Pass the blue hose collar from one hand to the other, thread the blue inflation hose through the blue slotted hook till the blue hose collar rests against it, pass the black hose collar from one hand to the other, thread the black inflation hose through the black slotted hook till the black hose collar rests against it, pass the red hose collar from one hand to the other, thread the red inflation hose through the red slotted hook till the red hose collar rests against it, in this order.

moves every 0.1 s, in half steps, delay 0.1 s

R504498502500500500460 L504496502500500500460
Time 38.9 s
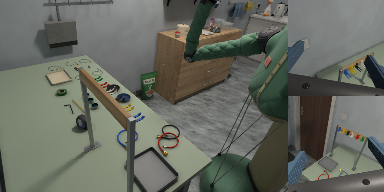C535 R574527493462509408414458531110e603635596 L552495320402519497500517599110e633592264

R497504497500502500460 L502504510498502499460
R486512487501504498460 L499518519497506497460
R465526470502510496500 L493544536497514492460
R445542451505518493460 L488568554494522489460
R432556439507526490460e481508473 L485584565491526485460
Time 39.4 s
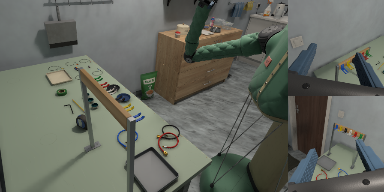C535 R568531487458511410415460535060e602636595 L551503326403523504509519598058e631596265

R430560436507532488473e472508464 L486590570489528485476
R431564436505536487500e469508456 L487592573489530485500
R433564437505536487500e463508448 L487592573489532485500
R435564438506538485500e459508437 L488590571487532486500
R437566434504538484500 L487594573487532486500
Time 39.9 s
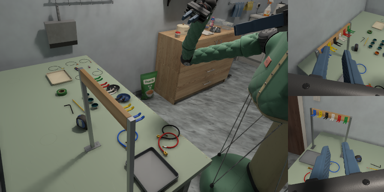C535 R548549469435523427425467557023e595637585 L546528344411538527538526589024e627611270

R440566436503538484500 L488592571486530487500
R443570435503540484500 L488592571486532487500
R446572434500540485500 L491586568487530490500
R449570435500540485500 L493576558489526491500
R454572435500540485500e466504416 L494556545490520493500
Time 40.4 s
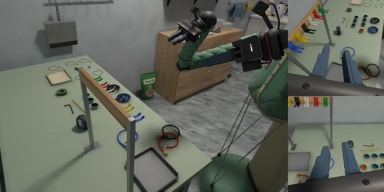C535 R532569451418535455445476580023e584640563 L542554363427552544564531571024e626623275

R457574432498540484500e459460454 L496532529493514495500
R462576432496540483500e449416483 L502516516497508497500
R464574435495538485500e444396483
R467578434495538485500e444396463 L503498503
R472578434495538485500e446396449
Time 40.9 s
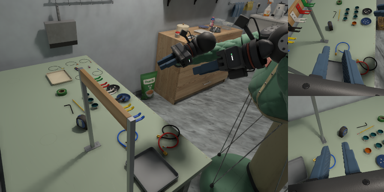C535 R520591431413547485475484596023e572626551 L541562368433556548571531563024e626625275

R475580435494538484500e451398436
R480582435492538484500e458410419
R484584435491540485500e463414408
R488584436490538487500e470420401
R490582437490538487500e478430397
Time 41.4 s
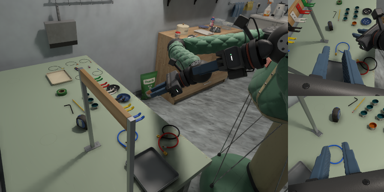C535 R513615413420558514511492599023e559599533 L540562368433556548571531563024e626625275

R493584440490538487500e486440390
R493588439488540488500e493446384
R493588440487540490500e500450383
R488590445489534491500e506488388
R481592448490526493500e513546401
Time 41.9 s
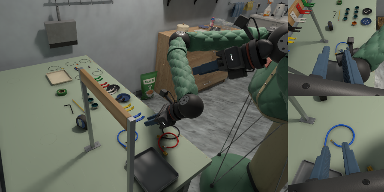C535 R509640396435567536547498588023e556581503 L540562368433556548571531563024e626624275

R468588458493516495500e516566420
R457572473
R459552485
R468528493
R483510499
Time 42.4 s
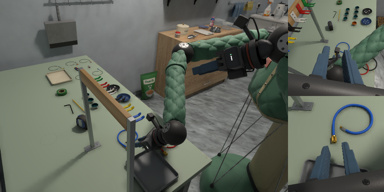C535 R499660387442571540556499583023e559591486 L540562368433556548571531563024e625624275

hold
R502498501
R502498501
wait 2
R504496502
R506494502 L505492504
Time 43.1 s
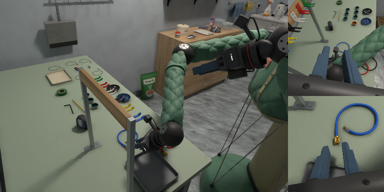C535 R497661387441571539555500583023e560592485 L540562368433556548571531563024e625624275

R505492504 L507492505
R503494503
hold
hold
R496504505500504500500
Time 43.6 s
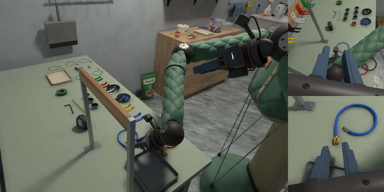C535 R498661387441571539555500583023e559592486 L541561368433556548571531563024e625623275

R487514510500506500500
R481522514500508500500
R475526518499510502500
R474528520499512502500
R476526520498510499500
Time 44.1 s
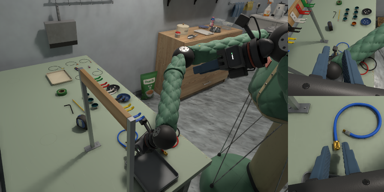C535 R492667390444571543561500579023e560595484 L541561368433556548571531563024e625623275

R481522518
R485516515499502502500
R491510511
R496506505
R498502504
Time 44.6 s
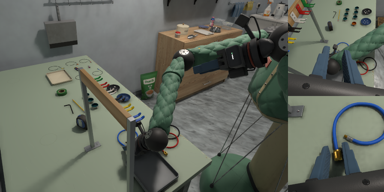C535 R488672393446571545564500577023e561599483 L541561368433556548571531563024e625623275

hold
R503496503500500500478
hold
hold
hold
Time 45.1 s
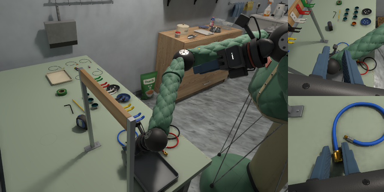C535 R488673394446571545564500577013e561600483 L541561368433556548571531563024e625623275

hold
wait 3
R504478502 L502498505499502502500
R504456502499498502500 L500504511498504504500
R506428502492496509500 L497510516495506507500
R509408504480492517500 L495516522493508510500
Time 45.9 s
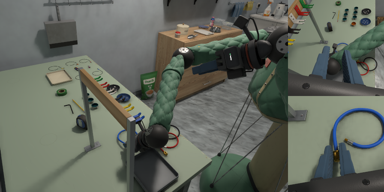C535 R488667394444570544563502577013e560597485 L540562369433555549572533561024e625624275

R516404504468486524500 L494520526493508510500
R518414503459482526500 L493522527493508510500
R521424502453482524500 L494520526495510511500
R526428500449482518500 L493522523495510511500
R533428499446480510500 L493524523493510510500
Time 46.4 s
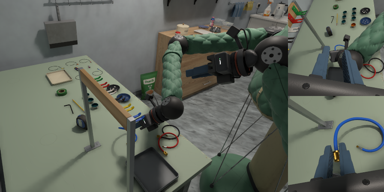C535 R492644394426566510548543577013e556588509 L538569376431551552573544553024e625631278

R536430498446478503500 L492520525493508510500
R538430497447478497500e514534586 L494520526493508512500
R539434495447478491500e518538581 L494522526493508512500
R542436494448478485500e520542571 L494522524495508511500
R542436492450476479500 L493522523495510511500
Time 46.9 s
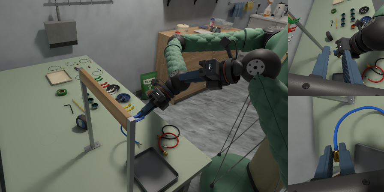C535 R502625393430561463537575555013e559594536 L535576382431547554571554544024e626637282

R544436488453476473500 L492522525493510512500
R544436488457476469500e516532535 L492522525493508512500
R545436486462474462500e511516526 L494520524493508510500
R544436488465474459500e506508516 L494520524495508511500
R540440487473478460500 L495518522495506511500
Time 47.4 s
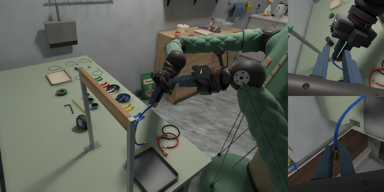C535 R514608390459555427551580532013e564602550 L532582388431543558569564534024e627643285

R537446490480480465500 L496516520496506509500
R530458491487484475500 L496510514495504507500
R519470495492490484500 L499506508498502506500
R510482498 L502500505
hold
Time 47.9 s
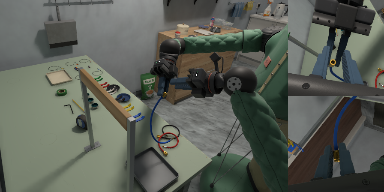C535 R521597387483552416565570530013e564603550 L530587392430540559565570530024e628647287

hold
hold
hold
hold
R504498502
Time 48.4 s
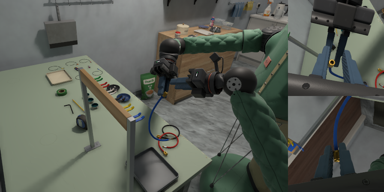C535 R521597387483552416565570530013e564603550 L530587392430540559565570530024e628648287

hold
hold
hold
hold
hold
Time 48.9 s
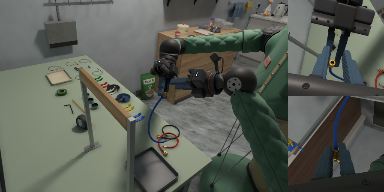C535 R521598387483552416565570530013e564603550 L531587392430540559565570530024e628648287

hold
hold
hold
hold
hold
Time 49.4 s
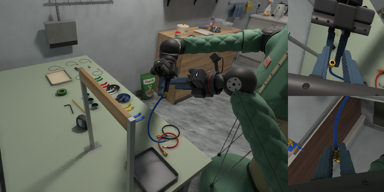C535 R521598387483552416565570530013e564603550 L531587392430540559565570530024e628648287

hold
hold
hold
L496504498
L489512495
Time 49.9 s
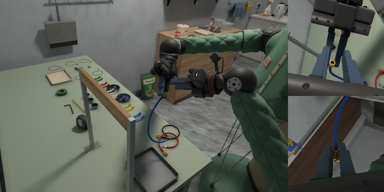C535 R521598387483552416565570530013e564603550 L530587392430540559565570530024e628648287

L483518493
L482520492
L485518494
L487514495
L491510496
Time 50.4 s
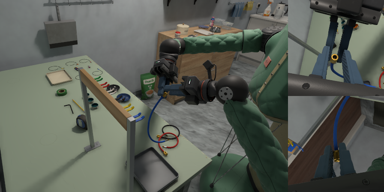C535 R521598387483552416565570530013e564603550 L525592389430540559565570530024e630651288

L496504498
hold
hold
L503498503498500499476
hold
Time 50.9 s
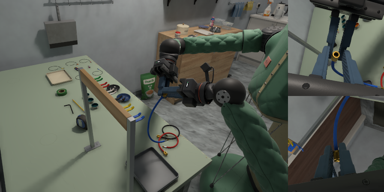C535 R521598387483552416565570530013e564603550 L524594389430540559565570530024e631651288

hold
hold
hold
hold
R502496501500500500515
hold
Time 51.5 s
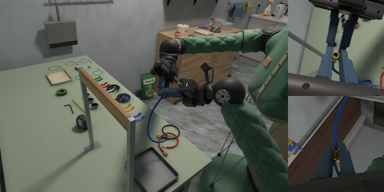C535 R521598387483552416565570530013e564603550 L524594389430541559565570529013e631651288

L504496502
R504498502
R504496506
R502492516
R501486529500500504500 L501494498503496499500
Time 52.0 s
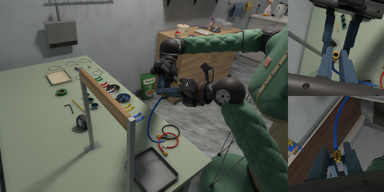C535 R521597388484552416565570530028e564603550 L524594389430541559566570529013e631651288

R499482543502496512500 L499492493503490497500
R498480547505494519500 L496486483508478492500
R498482540507492525500 L493480471513466486500e479508515
R500486530510490528500 L490476461516456483500e471506518
R497488527509492530500 L489476459518452484500
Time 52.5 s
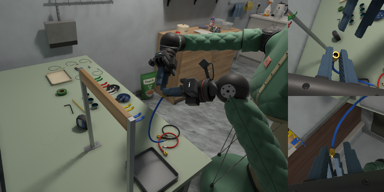C535 R520594398479552417552578536028e566600559 L522591384423543547563561548013e629652290

R497486527509492530500e504476521 L488474456520450484500
R499486528512490529500 L488476456520448484500
R498486530512490529500 L489476459521448487500
R498486530512490529500 L490474457522448490500
R499486528512490527500 L489476459521450491500e451498529
